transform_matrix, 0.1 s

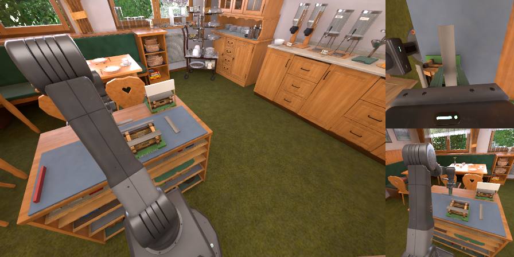R 571 30 922, -25 1 -97, 97 0 -25, 31. Base. Camera -99 -43 1402, 61 -38 -70, -53 -85 0
matrix: 0.004 0.969 -0.248 0.571 1.000 -0.002 0.008 0.030 0.007 -0.248 -0.969 0.922; gripper: 0.031
base: 0.000 0.000 0.000

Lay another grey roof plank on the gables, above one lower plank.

matrix: 0.004 0.957 -0.291 0.551 1.000 -0.003 0.004 -0.017 0.003 -0.291 -0.957 0.936; gripper: 0.021
